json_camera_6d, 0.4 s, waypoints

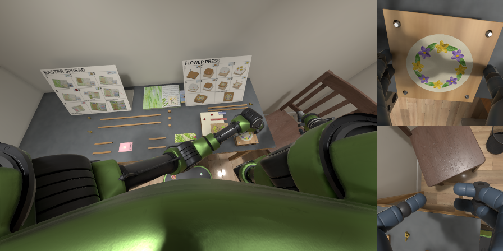R 624 -1 701, 39 11 91, 21 96 -21, 34, tips 0 -26 130, 12 25 130, -12 24 130. L 357 50 787, 0 41 91, 99 -9 4, 125, tips 0 71 145, 12 -71 146, -12 -72 146. Base. Camera 781, 0 -41 -91
{"right": {"position": [0.624, -0.001, 0.701], "rotation": [0.895, -0.273, -0.353, 0.209, 0.956, -0.208], "gripper": 0.034, "thumb": [0.000, -0.026, 0.130], "index": [0.012, 0.025, 0.130], "middle": [-0.012, 0.024, 0.130]}, "left": {"position": [0.357, 0.050, 0.787], "rotation": [-0.101, -0.906, 0.410, 0.995, -0.094, 0.039], "gripper": 0.125, "thumb": [0.000, 0.071, 0.145], "index": [0.012, -0.071, 0.146], "middle": [-0.012, -0.072, 0.146]}, "base": [0.000, 0.000, 0.000]}

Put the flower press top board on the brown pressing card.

{"right": {"position": [0.624, -0.001, 0.701], "rotation": [0.895, -0.276, -0.351, 0.212, 0.955, -0.210], "gripper": 0.034, "thumb": [0.000, -0.026, 0.130], "index": [0.012, 0.024, 0.130], "middle": [-0.012, 0.025, 0.130]}, "left": {"position": [0.357, 0.052, 0.791], "rotation": [-0.105, -0.909, 0.403, 0.994, -0.101, 0.031], "gripper": 0.112, "thumb": [0.000, 0.069, 0.146], "index": [0.012, -0.069, 0.147], "middle": [-0.012, -0.070, 0.147]}, "base": [0.000, 0.000, 0.000]}
